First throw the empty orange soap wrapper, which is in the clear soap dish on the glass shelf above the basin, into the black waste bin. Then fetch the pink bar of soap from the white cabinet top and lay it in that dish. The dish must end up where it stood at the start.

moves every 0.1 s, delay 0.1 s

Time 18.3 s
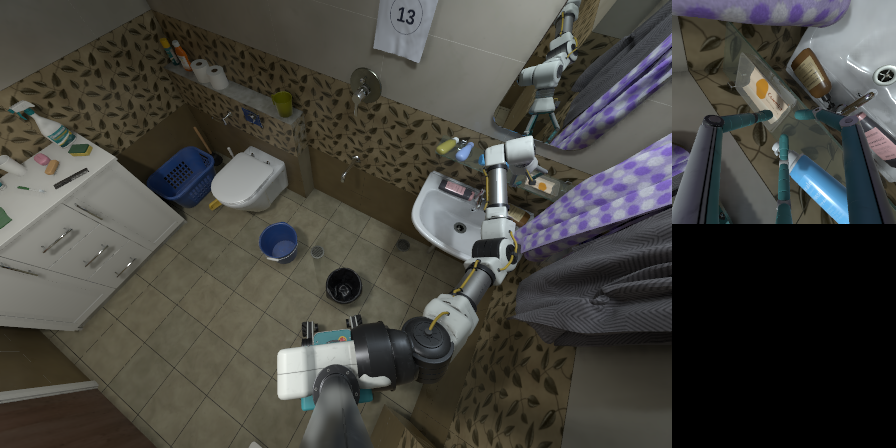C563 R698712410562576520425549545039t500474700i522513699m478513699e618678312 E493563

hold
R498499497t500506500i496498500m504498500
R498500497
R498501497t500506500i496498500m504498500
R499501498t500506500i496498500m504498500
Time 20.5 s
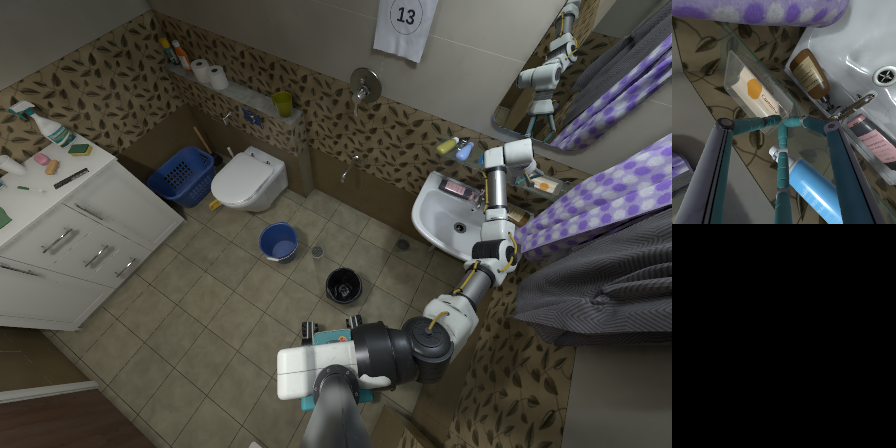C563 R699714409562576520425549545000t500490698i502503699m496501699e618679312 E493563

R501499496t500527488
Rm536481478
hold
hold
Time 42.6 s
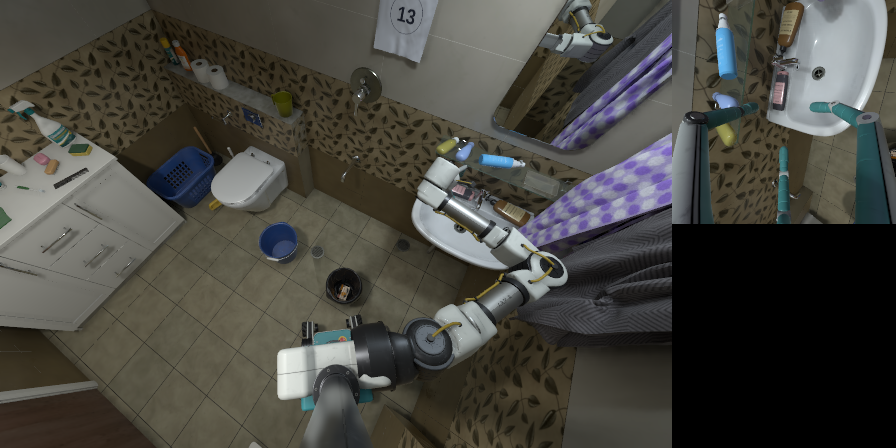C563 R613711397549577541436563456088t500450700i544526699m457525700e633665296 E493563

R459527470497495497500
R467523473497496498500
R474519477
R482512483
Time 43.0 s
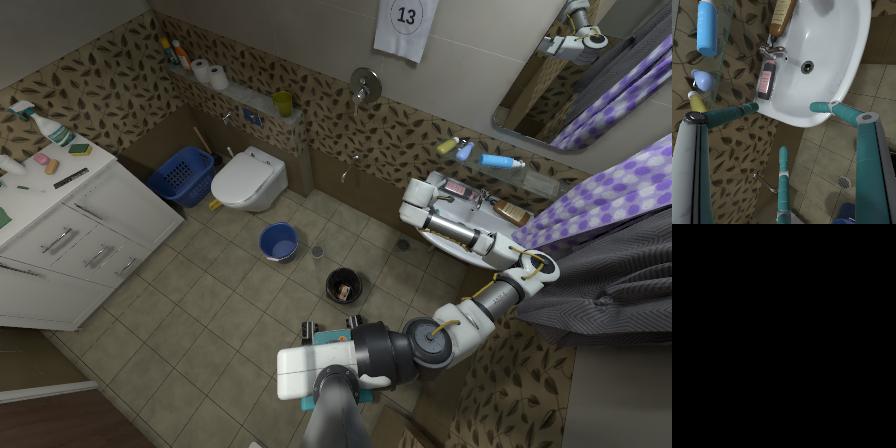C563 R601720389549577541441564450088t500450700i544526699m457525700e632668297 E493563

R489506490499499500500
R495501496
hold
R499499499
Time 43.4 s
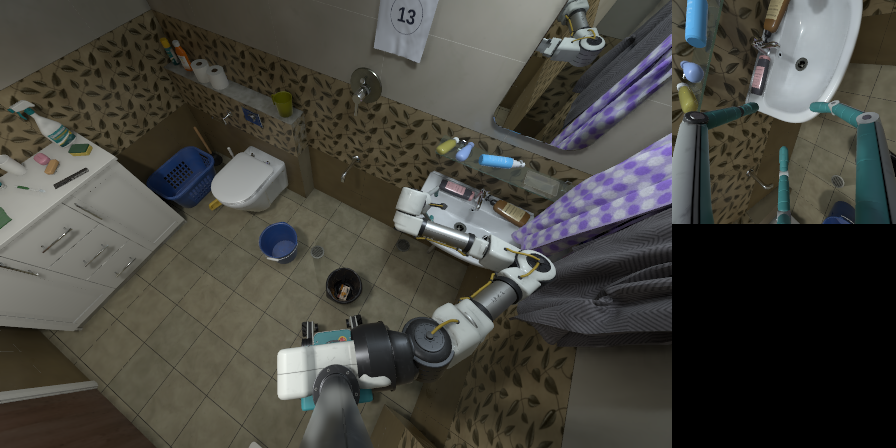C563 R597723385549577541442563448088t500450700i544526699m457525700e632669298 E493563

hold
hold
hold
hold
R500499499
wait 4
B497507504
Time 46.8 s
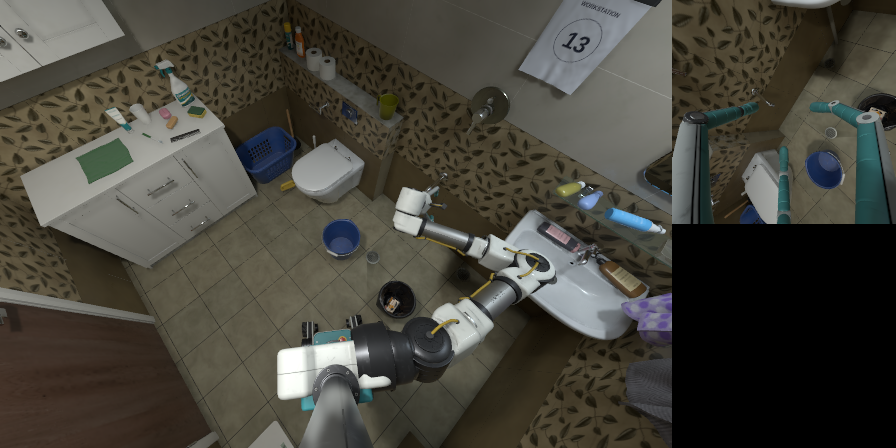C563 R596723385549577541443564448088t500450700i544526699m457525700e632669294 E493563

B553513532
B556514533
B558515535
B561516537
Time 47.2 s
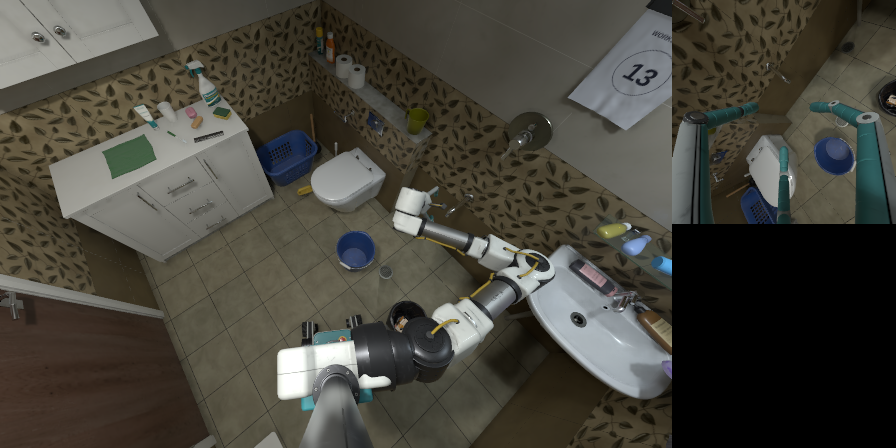C563 R596723385549577541443564448088t500450700i544526699m457525700e632669293 E493563

B563516538
B565517539
B567517540
B568518541
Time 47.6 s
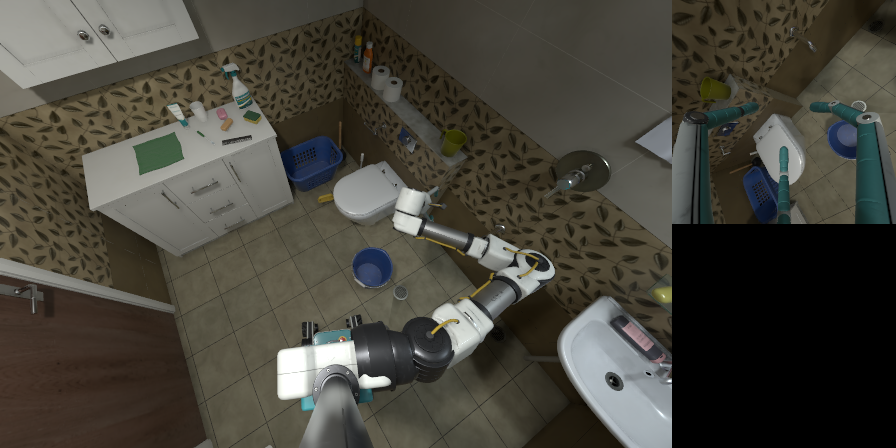C563 R596723385549577541443564448088t500450700i544526699m457525700e630669298 E493563

B569518542
B571519543
B572519543
B572519543
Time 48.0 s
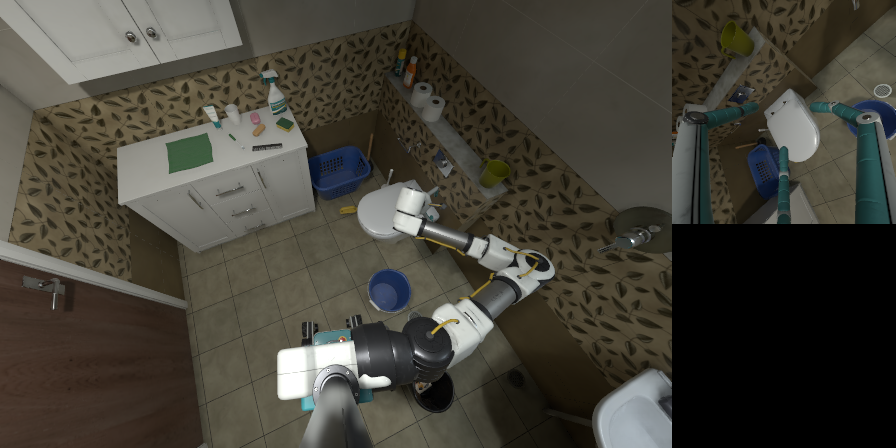C563 R596723385549577541443564448088t500450700i544526699m457525700e630669298 E493563

B572519544
B572519544
B571519543
B571518543
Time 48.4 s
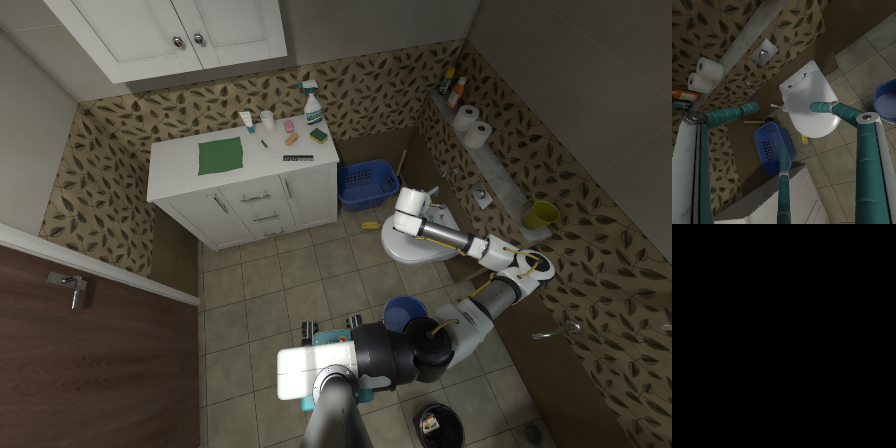C563 R596723384549577541443564448088t500450700i544526699m457525700e630669298 E493563

B570518542
B569518542
B567518541
B566517540
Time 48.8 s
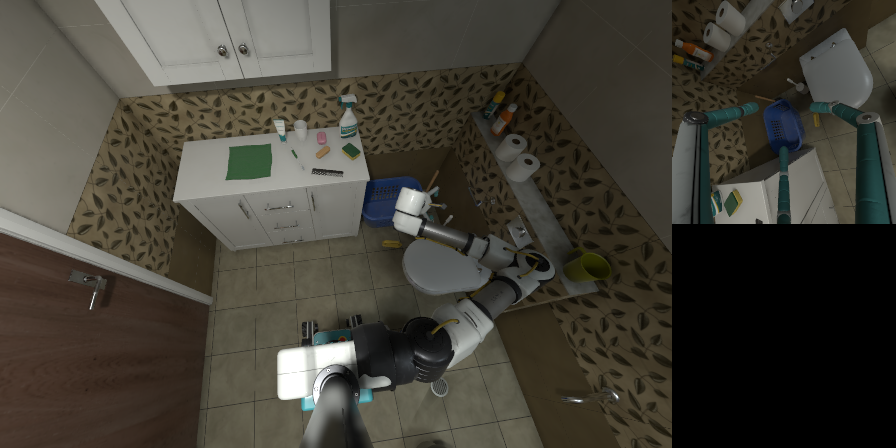C563 R596723384549577541443564448088t500450700i544526699m457525700e633669292 E493563

B564517538
B562516537
B559515536
B557514534
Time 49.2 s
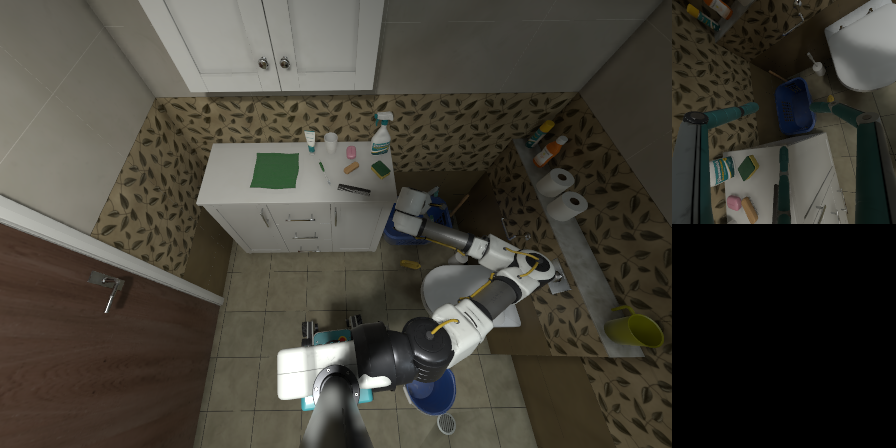C563 R596723384549577540443564448088t500450700i544526699m457525700e631669297 E493563

B554514533
B551513531
B547512529
B544511527
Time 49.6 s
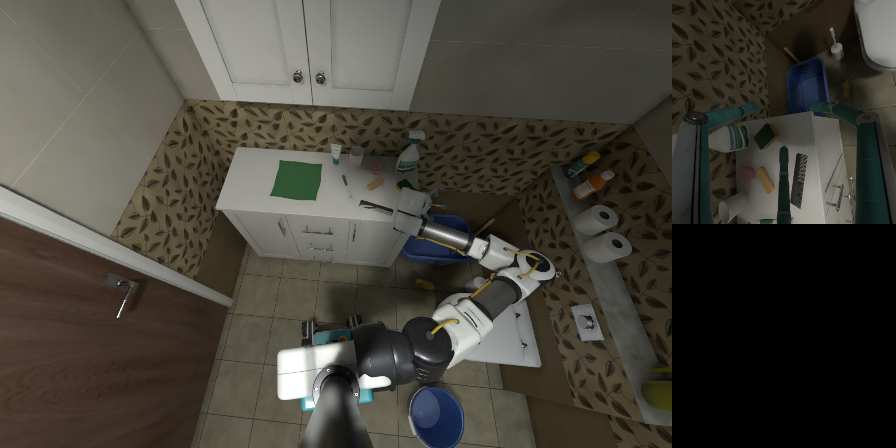C563 R597723384549577540443564448088t500450700i544526699m457525700e631669297 E493563

B541510524
B537509522
B533508520
B529506517
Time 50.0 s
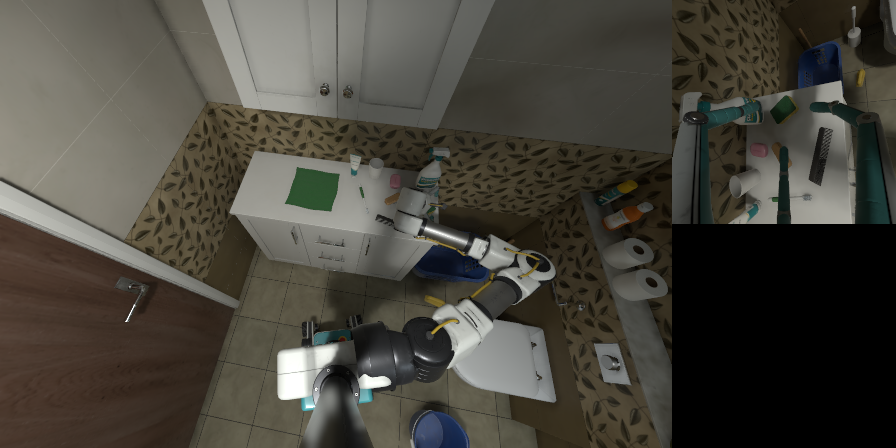C563 R597723384549577540443564448088t500450700i544526699m457525700e632669297 E493563

B525505515
B520505513
B516504510
B512503507
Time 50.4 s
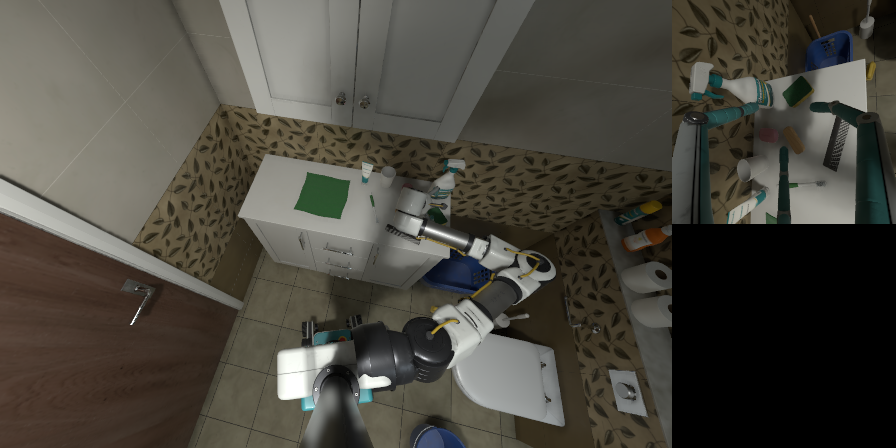C563 R597723384549577540443564448088t500450700i544526699m457525700e632669297 E493563

B508502504
hold
hold
hold
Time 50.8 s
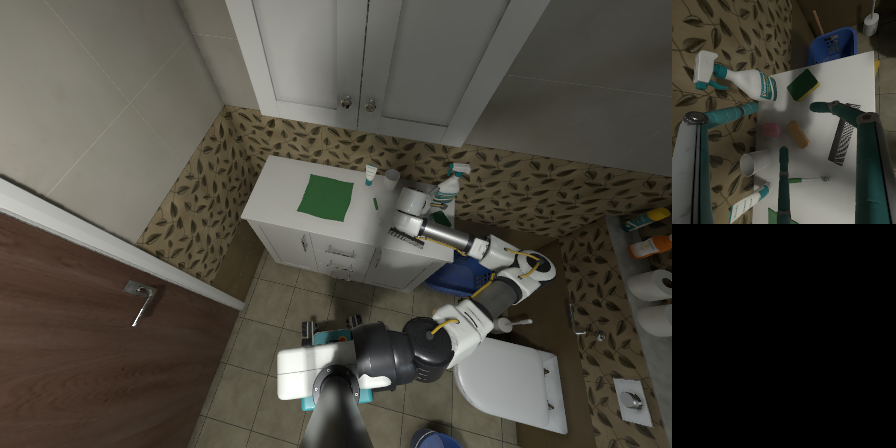C563 R597723385549577541443564448088t500450700i544526699m457525700e632669297 E493563

R499506509500496500500
R498514521499491501500
R498522530499486501500
R499526535498482502500
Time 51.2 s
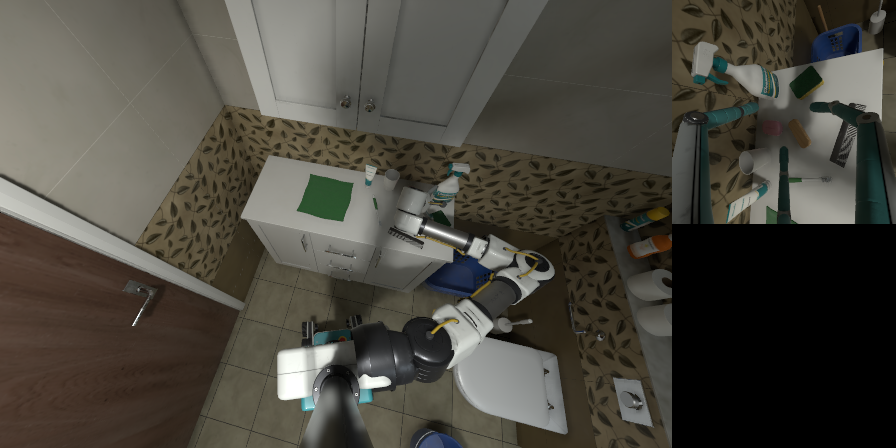C563 R597727391545578544447563443088t500450700i544526699m457525700e631670298 E493563

R500528537499479502500
R501528538499477502500
R503529539499476502500
R504531541499476503500
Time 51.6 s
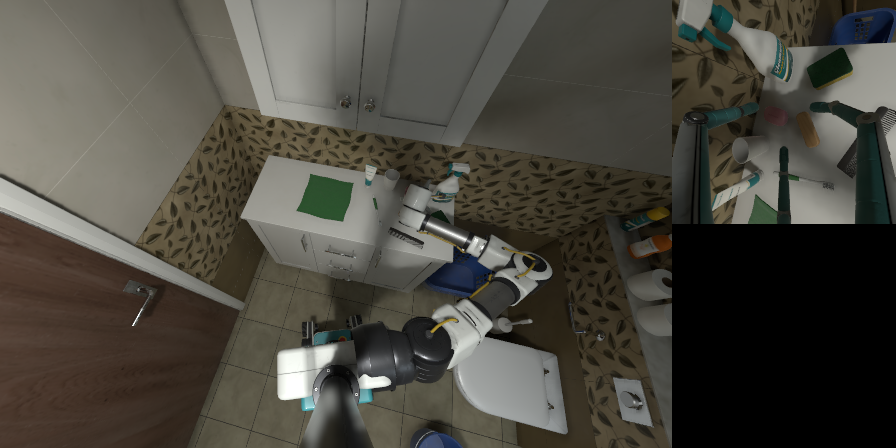C563 R596737403533580550459560431088t500450700i544526699m457525700e631672297 E493563

R504531541499478503500
R504530539499481502500
R503525534500486501500
R502520526500490501500
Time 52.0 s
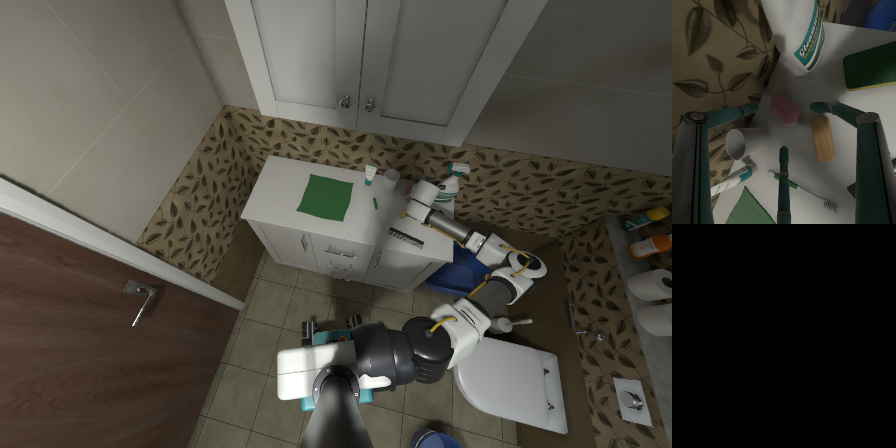C563 R597749418517582555477557421088t500450700i544526699m457525700e629675300 E493563

R501511516
hold
R499500501
hold
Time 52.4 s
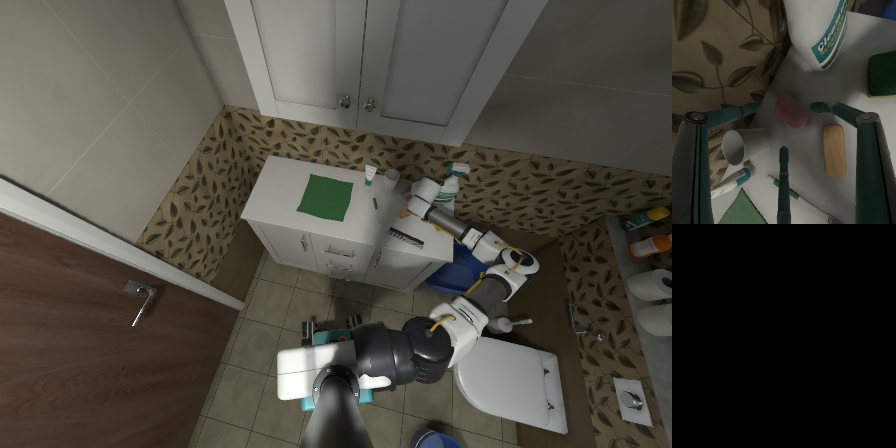C563 R597752423514582556480557420088t500450700i544526699m457525700e628676302 E493563

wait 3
R499498499
hold
hold
R501509507
R503519514
R503527519
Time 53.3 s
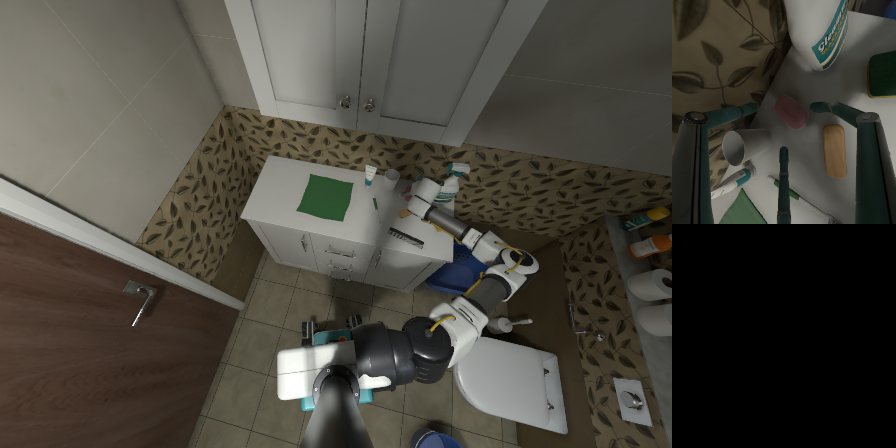C563 R597753424514582556480558421088t500450700i544526699m457525700e627676302 E493563

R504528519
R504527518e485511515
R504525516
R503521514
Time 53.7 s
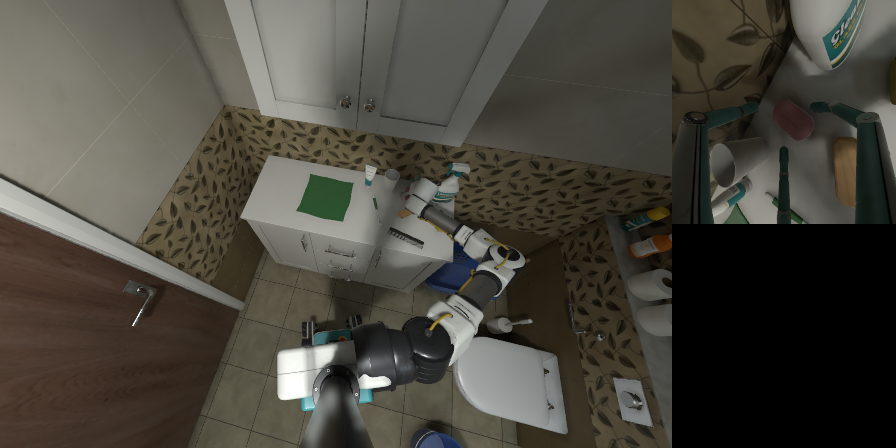C563 R599764431514582555480557420088t500450700i544526699m457525700e621681308 E493563

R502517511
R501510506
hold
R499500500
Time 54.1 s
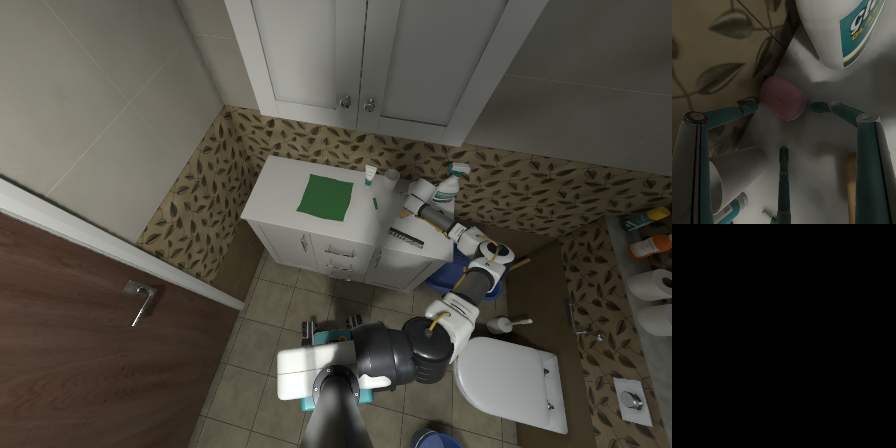C563 R600769434514582556480557420088t500450700i544526699m457525700e619683310 E493563

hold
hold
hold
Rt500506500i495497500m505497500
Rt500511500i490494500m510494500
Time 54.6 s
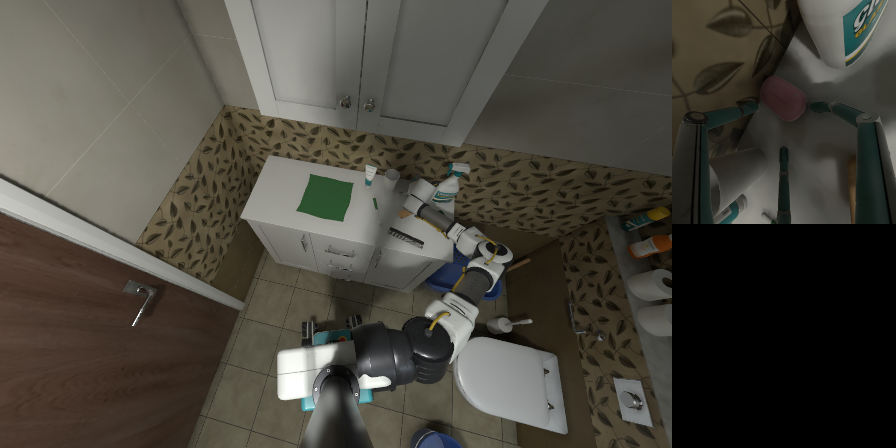C563 R600770435514582556480557421088t500450700i544526699m457525700e618684311 E493563

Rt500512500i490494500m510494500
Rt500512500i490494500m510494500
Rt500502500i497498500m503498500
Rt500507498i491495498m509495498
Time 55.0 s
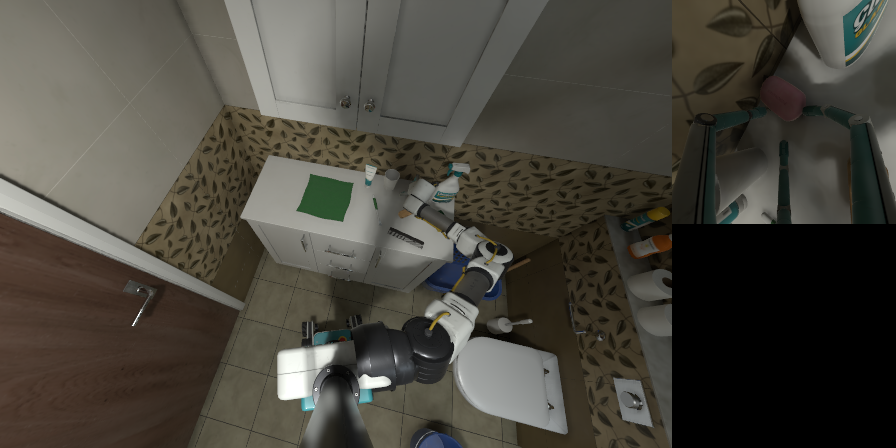C563 R600770435514582556480557421058t500465700i532518699m469518700e618684311 E493563

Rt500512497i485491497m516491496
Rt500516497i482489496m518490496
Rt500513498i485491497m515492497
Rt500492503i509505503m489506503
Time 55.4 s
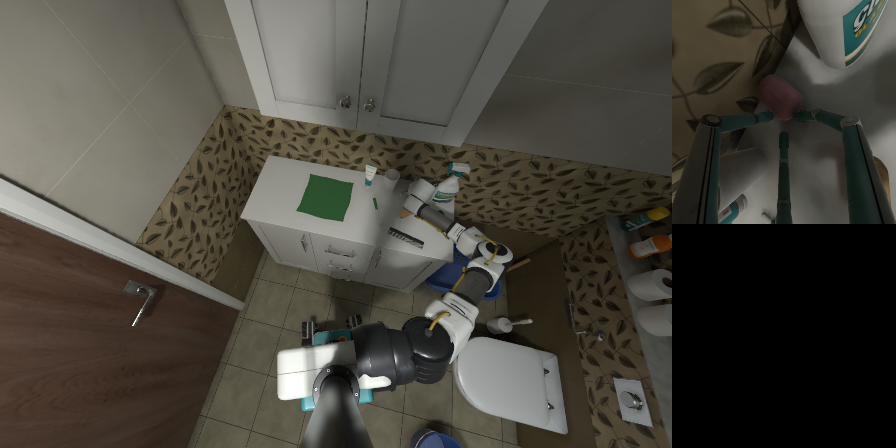C563 R600770435514582556480557421025t500479697i516509696m485508696e618684311 E493563

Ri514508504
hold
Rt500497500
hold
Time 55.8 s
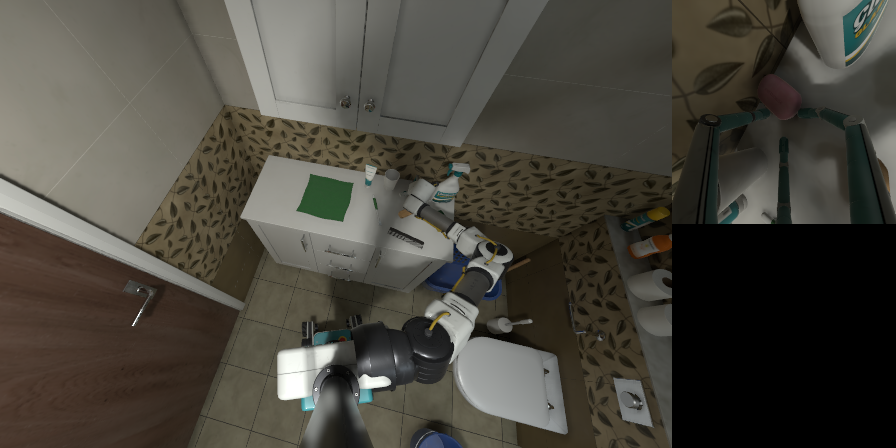C563 R600770435514582556480558421050t500469700i527516699m473515699e618684311 E493563

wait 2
R504495490503500499500t500497500i503502500m497502500
R508492483506500499500t500491500i508504500m493505500
R510492479508500498500t500488500i511506500m490506500
R508493482510500498500
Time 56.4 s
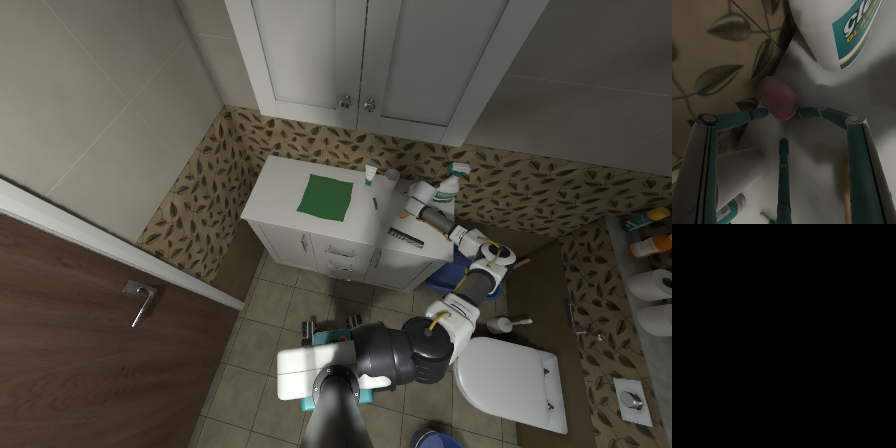C563 R602769433515580558480560422058t500465699i530518699m470517699e621683307 E493563

R505496489511500497500
R504499496511500498500i501501500
R505501505510500498500
R506503515508499498500
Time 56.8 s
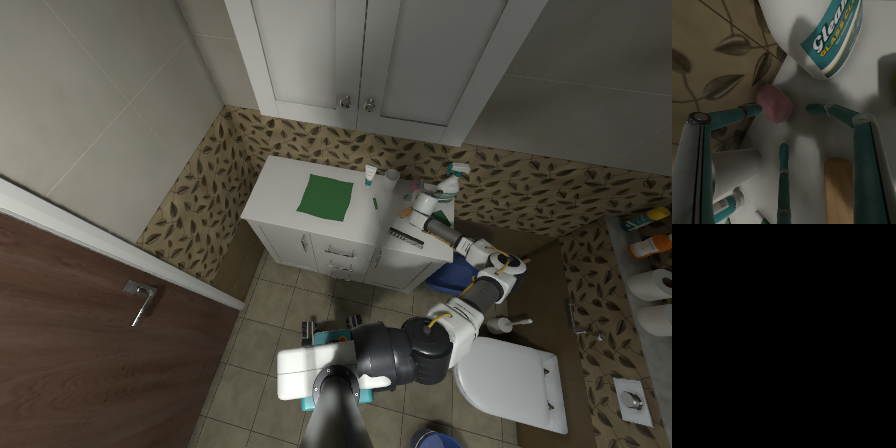C563 R604767429517572567482569430075t500456699i538522699m462522699e625684301 E493563

R507503523
R508503527503500499500
R507501527
R506500523
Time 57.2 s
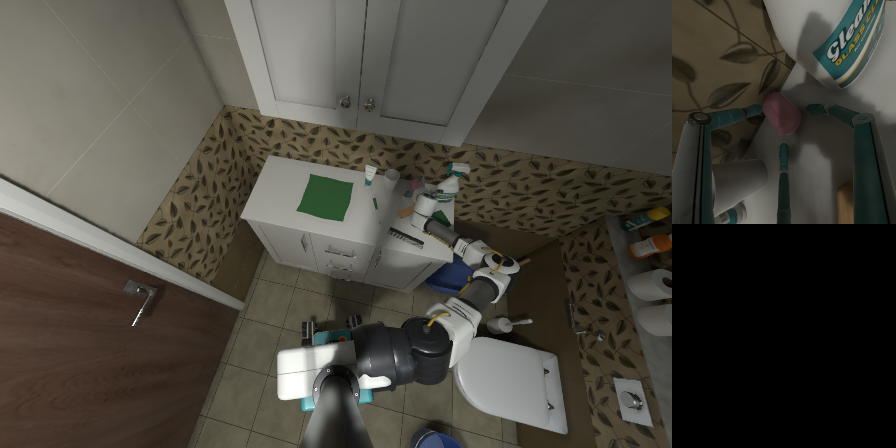C563 R607768438518567572484574435075t500456699i538522699m462522699e621689304 E493563

R505499519
R504499514
hold
hold
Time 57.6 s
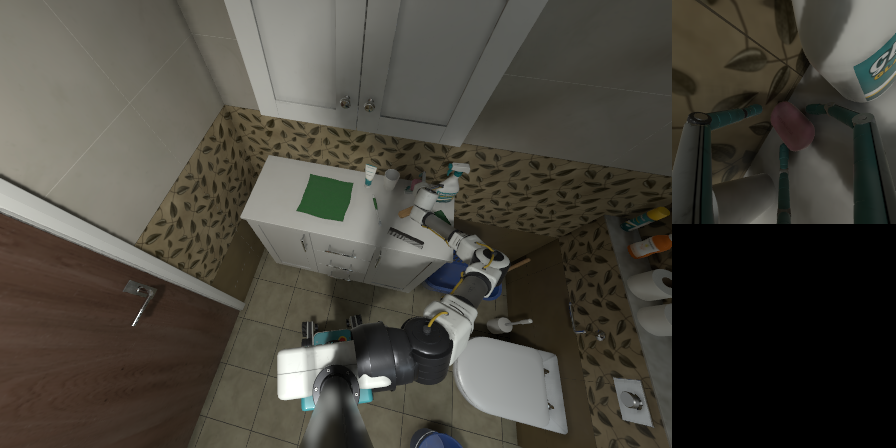C563 R609769444518567572484574435075t500456699i538522699m462522699e618689308 E493563

R499498500
hold
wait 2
R499498500t500505500i495497500m505497500
R499498501t500511500i490494500m509495500
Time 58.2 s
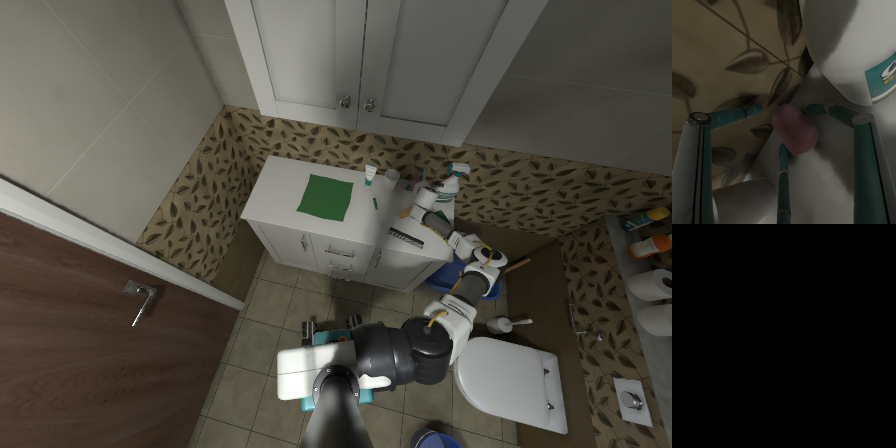C563 R610769445518567572484574435075t500456699i538522699m462522699e617690308 E493563

R500498502t500506500i495497500m504498500
R500498502t500504499i494497499m506497499
Rt500506499i489494498m512494498
Rt500512497i483491496m518490496
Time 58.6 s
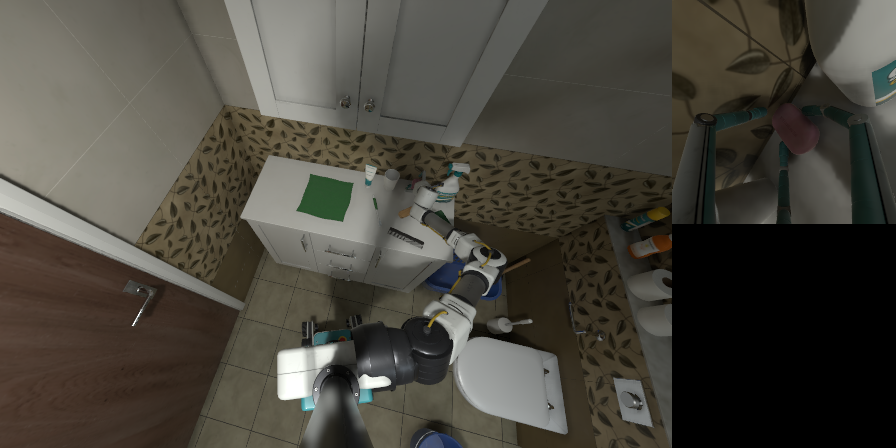C563 R610769446518567572484574435062t500464699i533518699m467519699e617690309 E493563

Ri483491496
hold
Rt500501500
hold
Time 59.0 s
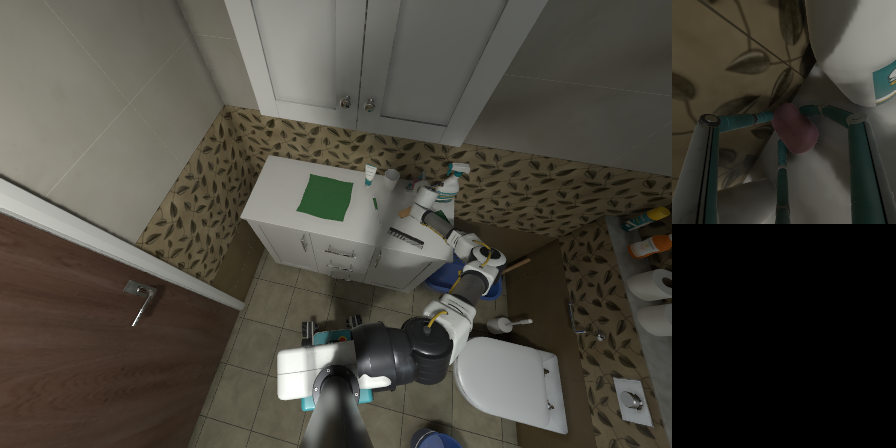C563 R610769446518567572484574435050t500476696i532515699m469515699e617690309 E493563

hold
R498491496
R496485492
R494479488
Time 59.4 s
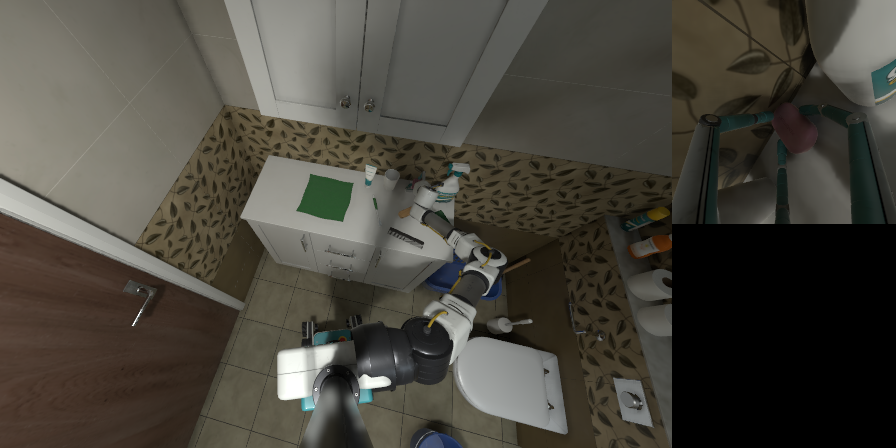C563 R610768445518567572484574435049t500476697i532513699m469513699e617690309 E493563

R493478484t500492503i496503501m504503501
R492476481i495504501m505504501
R492475479t500494502i494504501m506504501
R492475478i492501500m507501500
